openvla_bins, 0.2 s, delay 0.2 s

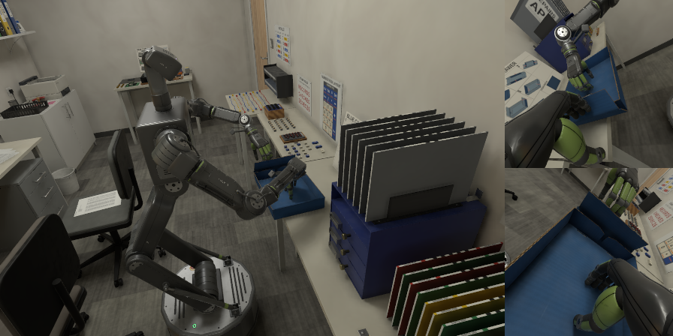R 170 113 1392, 11 85 51, -16 -49 86, 54, tips 14 7 125, 20 75 125, 4 78 125, -13 80 121, -27 82 110. L 45 -44 1548, 20 91 36, -51 -22 83, 69, tips 15 -6 124, 21 -89 125, 4 -90 125, -12 -89 122, -28 -90 109. Base. Camera 834, -10 -86 -50

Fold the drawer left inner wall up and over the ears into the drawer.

128 128 128 128 128 128 59 127 122 130 128 132 129 128 130 129 128 128 128 128 128 128 135 133 120 131 135 132 146 128 118 128 128 132 128 128 129 128 128 129 128 128 130 128 128 128 128
